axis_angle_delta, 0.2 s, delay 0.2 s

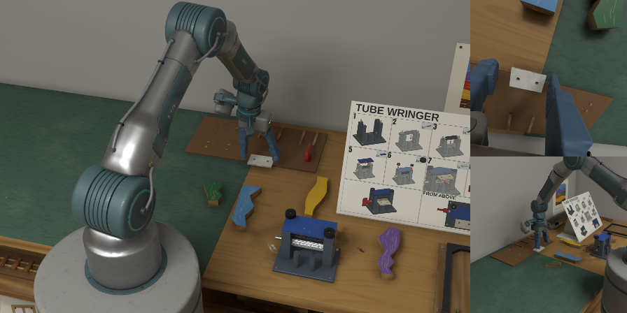R 641 71 51, -2 7 -100, -27 96 7, 79. Base. Camera -662 -732 1238, 66 43 -62, 52 -85 -3

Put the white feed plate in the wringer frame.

position: -0.1 -0.1 -3.3
base: 0.0 0.0 0.0
